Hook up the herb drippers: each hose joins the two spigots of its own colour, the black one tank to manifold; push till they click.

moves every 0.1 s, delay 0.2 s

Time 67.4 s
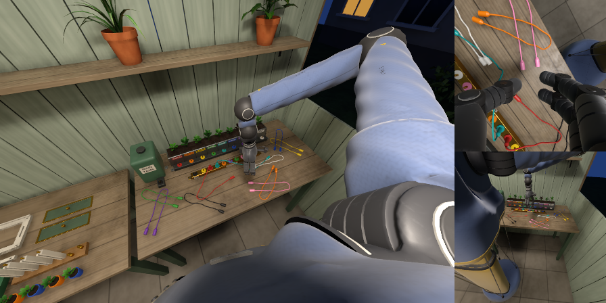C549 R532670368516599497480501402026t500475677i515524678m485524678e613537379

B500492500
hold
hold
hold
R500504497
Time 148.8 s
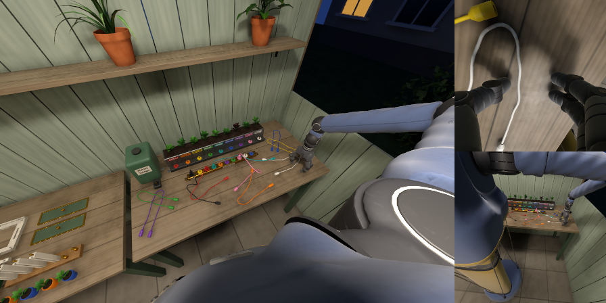C549 R623717408500600500565500424065t500455677i515543678m485543678e667561334

R499467498
R499466499
R499469499
R499473500
R499480500
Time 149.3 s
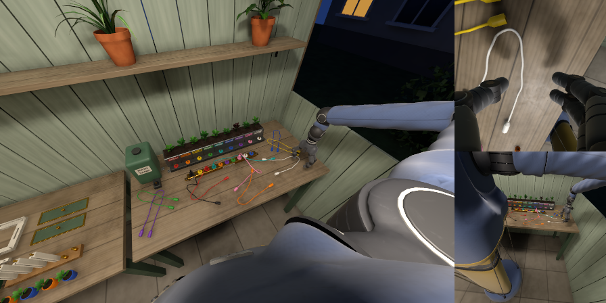C549 R623700408500600501565501424067t500454677i515544678m485544678e671558327

R499488499
hold
R500497499
hold
hold
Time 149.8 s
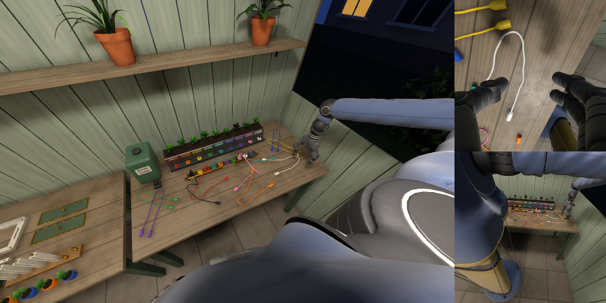C549 R623693408500600500565500424067t500454677i515544678m485544678e672557325

hold
hold
R499498499
hold
hold
R499498498
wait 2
R501493496t500509500i500491500m500492500
R502487492t500512500i500488500m500488500
R505478485t500512500i500488500m500488500
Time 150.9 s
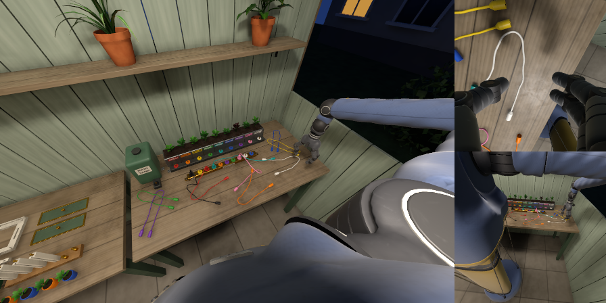C549 R623692408500600500565500424064t500456677i515542678m485543678e673557324

R507471479t500512500i500487500m500488500
R509466475t500501500i500498500m500499500
R509465476t500506498i500495498m500496499
R507469480t500504500i500496500m500497500
R505476483i500495500m500495500e507503482
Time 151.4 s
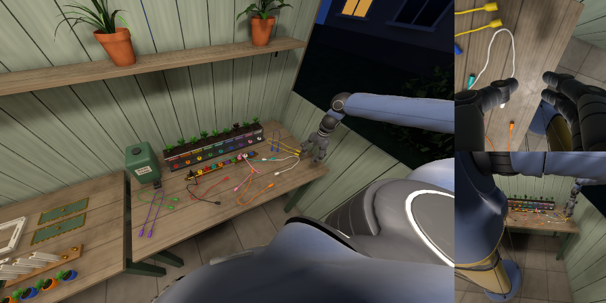C549 R628677398500600501565501424038t500469677i515529678m485530678e680556310

R503483488t500503501e504504488
R502488493t500502500m500499500
Rt500509497i500493498m500493498
R500498497t500501500i500499500m500498500
Rt500505499i500496499m500497499
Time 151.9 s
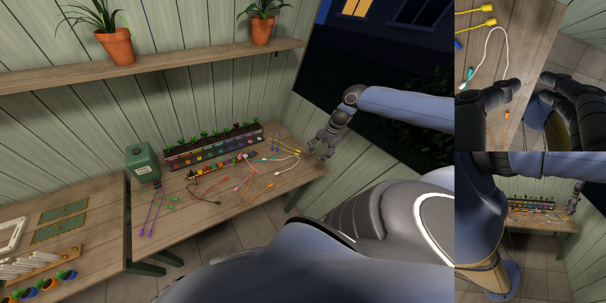C549 R630669393500600501565500424026t500476676i515523678m485525678e683556303

Rt500496501i500502501m500501501
hold
Rt500497501 B500506500
B500516500
Ri500501500 B500528500
B500539500
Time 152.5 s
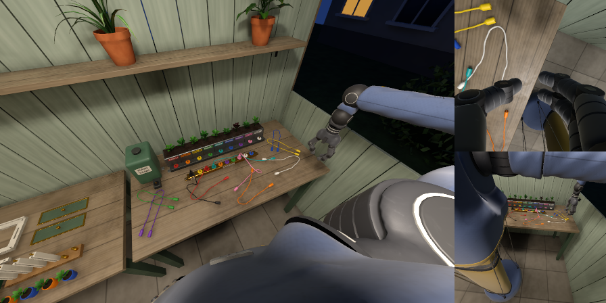C549 R629669392500600500565500424025t500475676i515522678m485523678e680556302

B500548500
B500555500
B499560500
B499563500
B500564500
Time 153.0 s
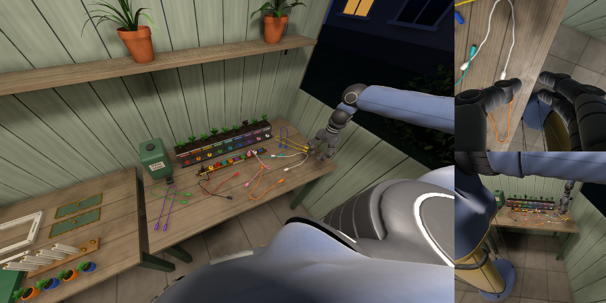C549 R629668392500600500565500424025t500475677i515523678m485523678e680556301

B500562500
B500559500
B500552501
B499545500
B499535500
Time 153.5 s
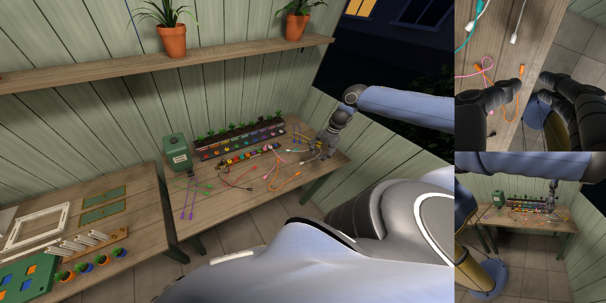C549 R630669393500600500565500424025t500475677i515523678m485523678e681556302

B500524500
B500512500
hold
hold
hold
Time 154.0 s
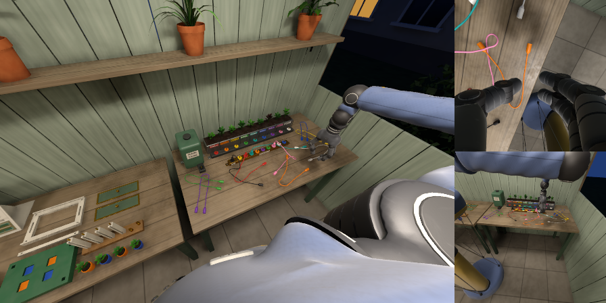C549 R631669393501600500565500424025t500475677i515523678m485523678e685556303

hold
R497497497
R499503499
R502509500500502500500
R503512501502510498500
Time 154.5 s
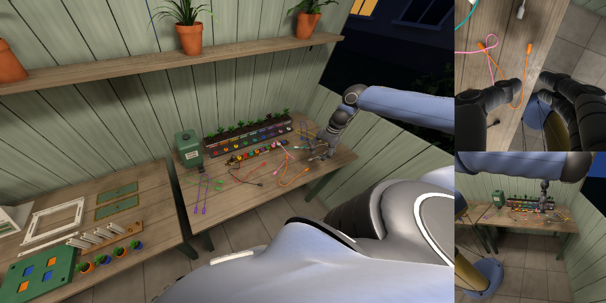C549 R630669393500600500565500424025t500475677i515523678m485523678e683556303

R502511501505520496500
R500509499508530495500
R500508498510537494500
R500508498511540495500
R499508499513540496500e498503502
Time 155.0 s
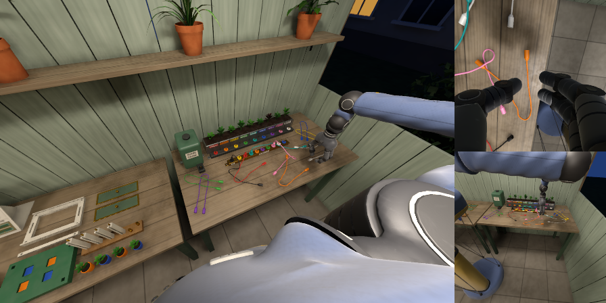C549 R631676393508599507534504406025t500475677i515523678m485523678e682556303

R500508500514540497500e500504502
R500508500516540498500
R500508498517539499500
R500508499517537501500
R500508499518537502500
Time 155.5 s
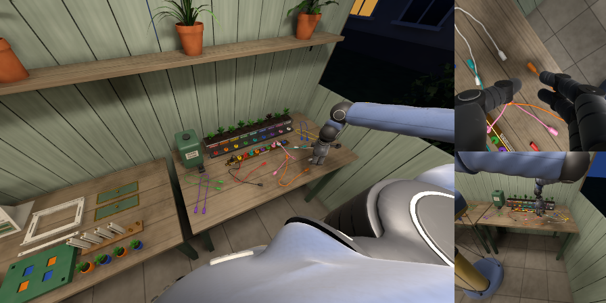C549 R632682394523595520460529413025t500475677i515523678m485523678e682557306

R500508499519536502500
R500508499520535503500
R500507499521533504500
R500507499522532505500
R500508498522531505500
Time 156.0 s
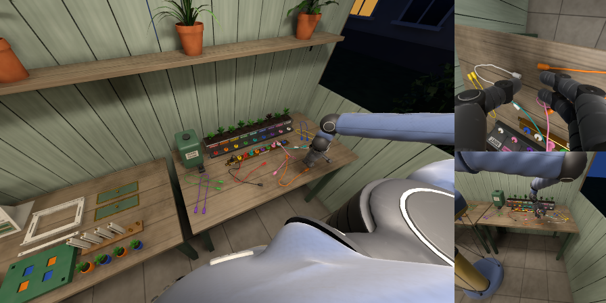C549 R633687395537587532416546472025t500475677i515523678m485523678e679557313

R500507499522529506500
R500507499522528507500
R500506499522526507500
R500506499522524507500
R500506499522523507500e487505522
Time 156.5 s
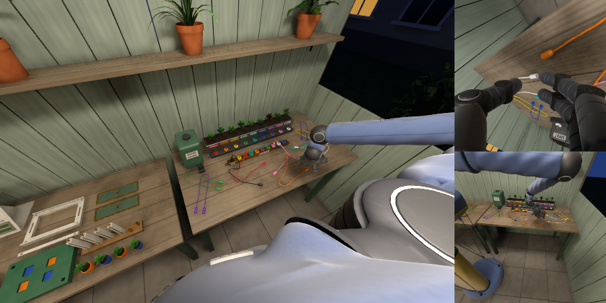C549 R634692396548577542414532540025t500475677i515523678m485523678e674560322

R500506499521521507500
R499504500521519507500
R499505499520518507500
R499506498519517507500
R499507499519516507500
